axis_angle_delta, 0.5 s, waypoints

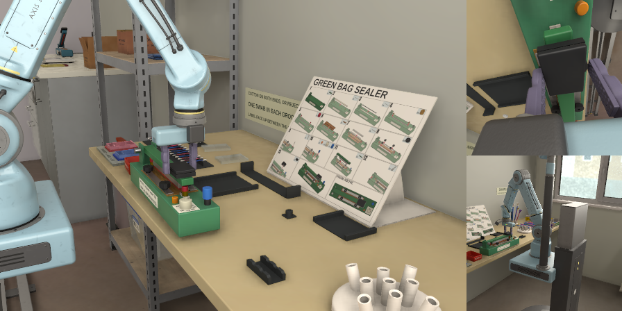R 437 -83 118, -1 0 -100, -100 2 1, 48. Base. Camera 79 -977 417, 44 85 -28, 89 -46 0

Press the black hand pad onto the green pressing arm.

position: 0.2 0.0 1.2; rotation: -0.55 0.23 0.80 0.1; gripper: 4.8
base: 0.0 0.0 0.0
